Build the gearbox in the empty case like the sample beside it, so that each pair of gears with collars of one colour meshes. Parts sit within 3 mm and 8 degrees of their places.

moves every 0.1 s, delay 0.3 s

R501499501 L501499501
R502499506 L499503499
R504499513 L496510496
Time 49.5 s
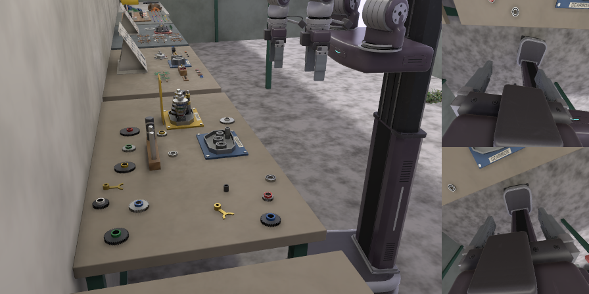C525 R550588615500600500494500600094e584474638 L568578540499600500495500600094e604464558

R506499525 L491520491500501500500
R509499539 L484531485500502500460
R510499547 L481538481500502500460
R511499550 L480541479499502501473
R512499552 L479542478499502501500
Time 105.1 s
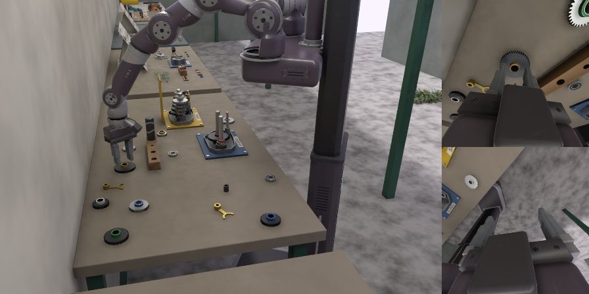C525 R541587705500600500533500594094e551470671 L416656555500600500574500567038e461545550

L501500500
L501500500500500500462
hold
hold
hold
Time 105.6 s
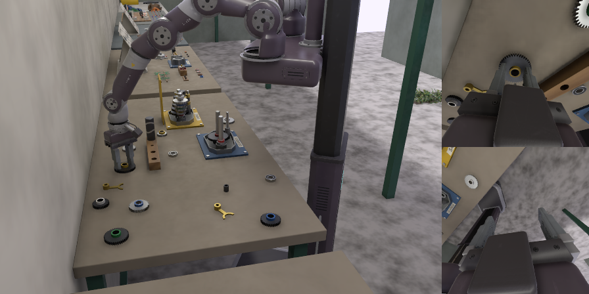C525 R541587705500600500533500594094e551470671 L416659555500600500574500567038e461549550

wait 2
L502492500
L505483501
L513472507
L525466513
L534466518500499500500
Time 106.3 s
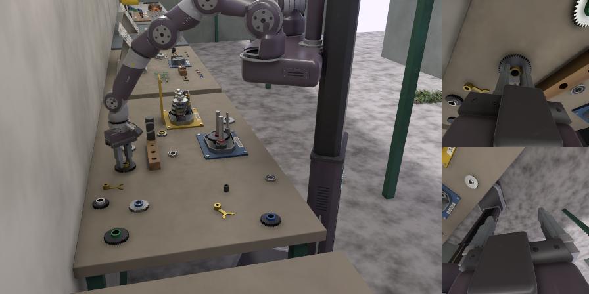C525 R541587705500600500533500594094e551470671 L416657555500600500574500567024e461548550

L539470521
L541474523500499499500
L542477524
L542479523500499499500
L544480523500499499500
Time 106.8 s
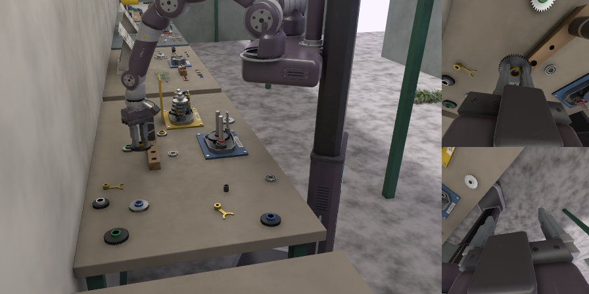C525 R541587705500600500533500594094e551470671 L432641564499600500573501568024e467527555

L544481524500499499500
L543481524
L543481523501499499500
L543482523501498499500
L544482523
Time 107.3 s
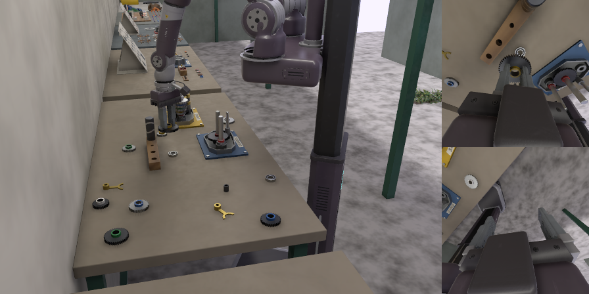C525 R541587705500600500533500594094e551470671 L455631578499600499572501569024e480511565

L544482524500499499500
L544483524
L544486523500499499500
L540492521e526494511
L534498518e521500510
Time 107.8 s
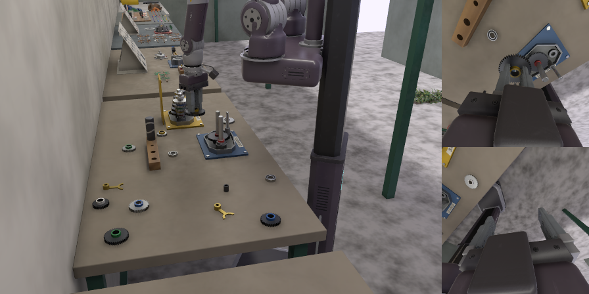C525 R541587706500600500533500594094e551470671 L478621591499600500570501571024e496500573

Re500501500 L523504511e513504508
L512507505
L504505502501499500500
hold
L500499499500500500500
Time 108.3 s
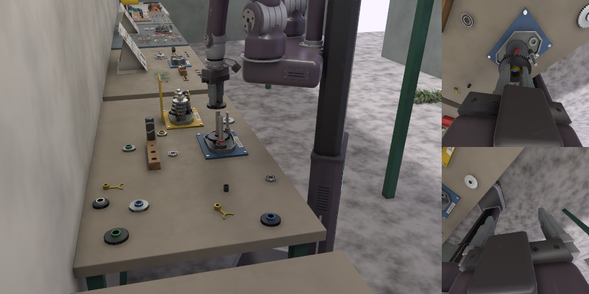C525 R541587706500600500533500594094e551470671 L496620601500600500570500572024e508498579

hold
L501499499
L501504499
L500508498
L500508499501500500500
L500506499
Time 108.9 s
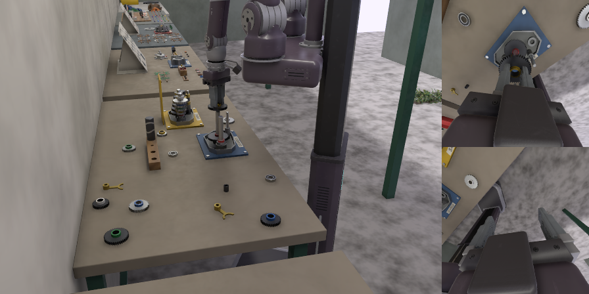C525 R541587706500600500533500594094e551470671 L496622602500600500569500572024e509499580

L500504499
L501504499
L501505499
L500505499
L500504498
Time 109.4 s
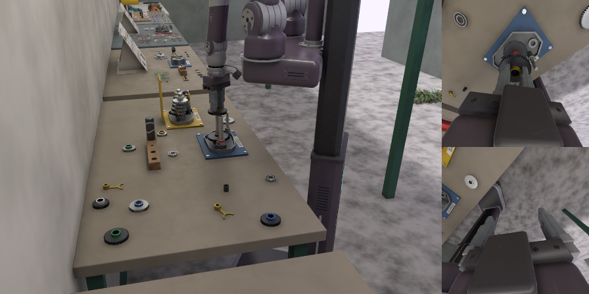C525 R541587706500600500533500594094e551470671 L496626601500600500569500572024e507503582

L500504498
L500504499
L501505499
L501507499
L500510499
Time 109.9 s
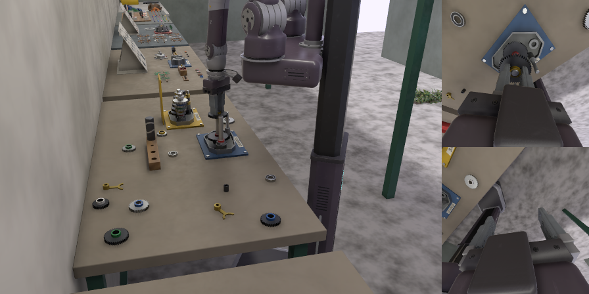C525 R541587706500600500533500594094e551470671 L496630601500600500569500572024e506505583

L500518499
L501524499
L501526499
L500525498
L500518498
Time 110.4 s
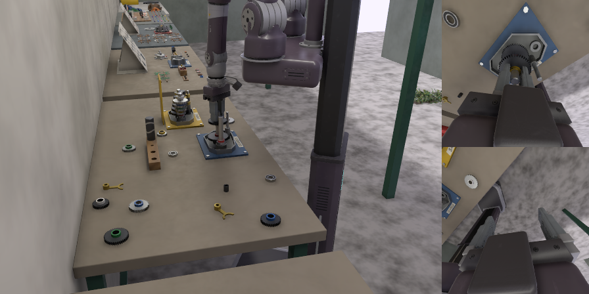C525 R541587706500600500533500594094e551470671 L496637601500600500569500572024e505511586

L501509499
L501503499
hold
hold
hold
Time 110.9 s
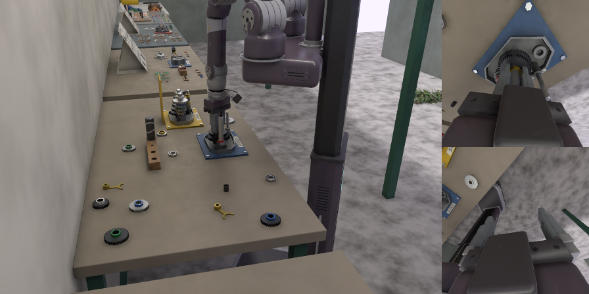C525 R541587706500600500533500594094e551470671 L496648601500600500569500572024e503522589

L501500499500500500510
L501500499500500500509
hold
L500499499
L500494499
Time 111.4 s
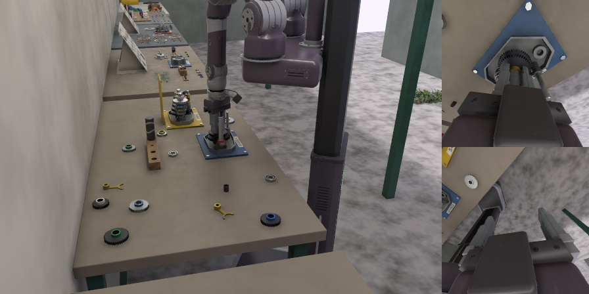C525 R541587706500600500533500594094e551470671 L496648601500600500569500572034e503522589

L500486499
L500474499
L500460499
L500455498
L498460496
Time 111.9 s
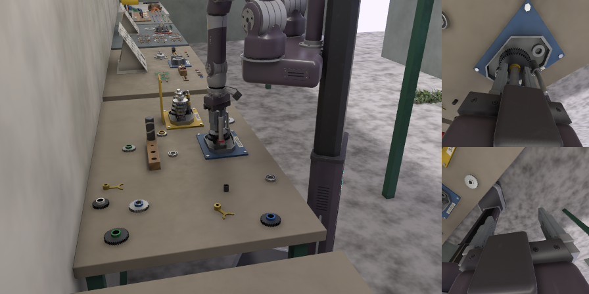C525 R541587706500600500533500594094e551470671 L496644601500600500569500572033e503519589

L491470490500497500500
L480480481499493499500
L470491473499490499500
L463500466500488500500
Re500500501 L459506463500487500500e475507476
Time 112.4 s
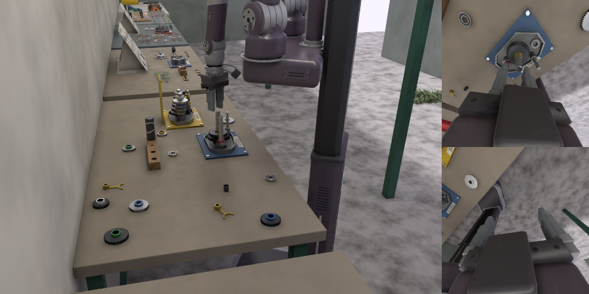C525 R541587706500600500533500594094e551470671 L493624599500600501567499574033e506501581

L460510462499487500500
L460512462499487501500
L460513463499487501500
L460514463499487501500
L460515462499487501500
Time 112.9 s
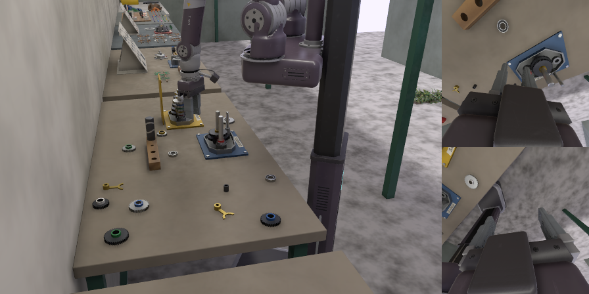C525 R541587706500600500533500594094e551470671 L472625580501600501549498587033e494502568

L460515462499487501500
L460515462499487501500
L460514463499487501500
L459515463499486501500
L460515463499487501500
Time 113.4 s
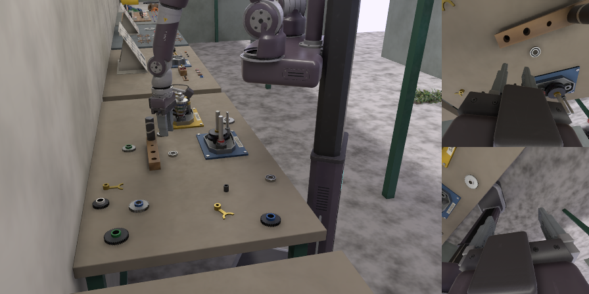C525 R541587706500600500533500594094e551470671 L451633560501600501526499596033e479511555

L460515462499487501500
L461514463499487501500
L461515463499487501500
L461515463499487501500
L461516464499487501500
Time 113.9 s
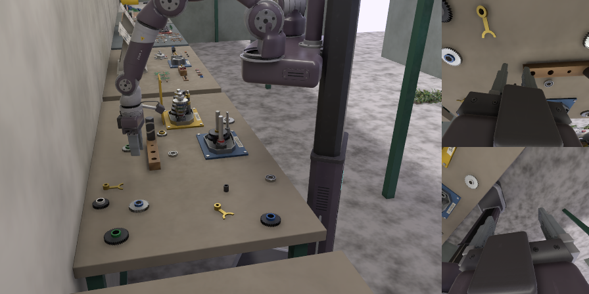C525 R541587705500600500533500594094e551470671 L429641541501600501502499600033e467524542

L469516471499490501500
L481516481499494501500
L491511490499496502500
L497505497
L500501499500500501500
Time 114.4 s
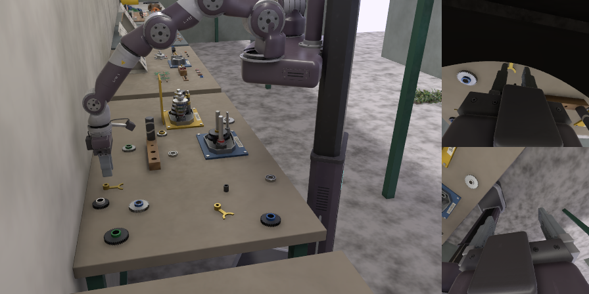C525 R541587705500600500533500594094e551470671 L410650523501600500481500598033e460544532

hold
hold
L500504499
L500508499
L501513499
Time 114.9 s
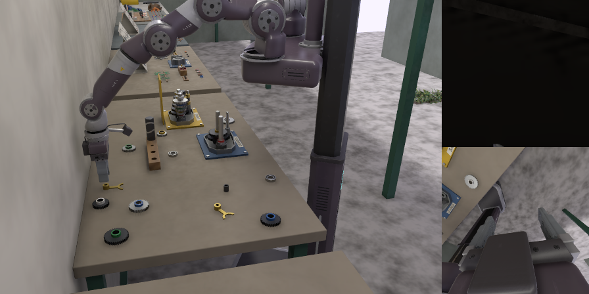C525 R541587705500600500533500594094e551470671 L408652522500600500479500598033e459549530

L501516499
L501513499
L501508500
L501504500
hold
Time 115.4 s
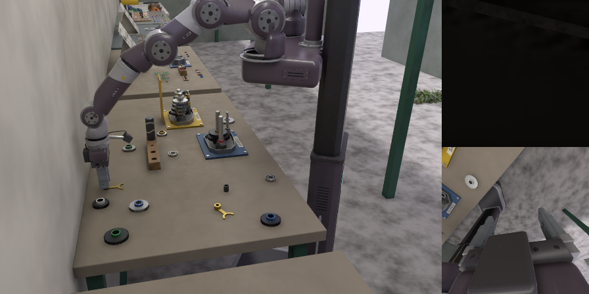C525 R541587705500600500533500594094e551470671 L408659521500600500479500598033e459555530

hold
L501499500500500500467
hold
hold
hold
